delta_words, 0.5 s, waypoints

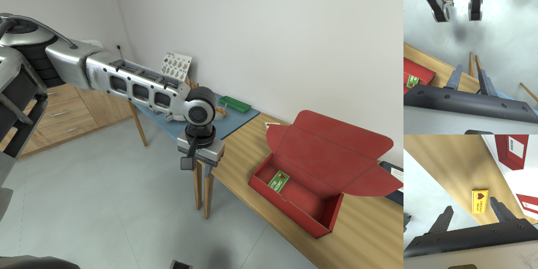R 654 391 -196, 7 97 -21, 92 2 39, 85. L -3 336 237, 0 100 0, -88 0 48, 38. Base. Camera 1258, 0 64 76, 100 0 0

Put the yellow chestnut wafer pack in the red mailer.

R right 44 down 20 near 49 tipnear 1 cw 12 tipright 1 L right 0 tipaway 0 B500500500
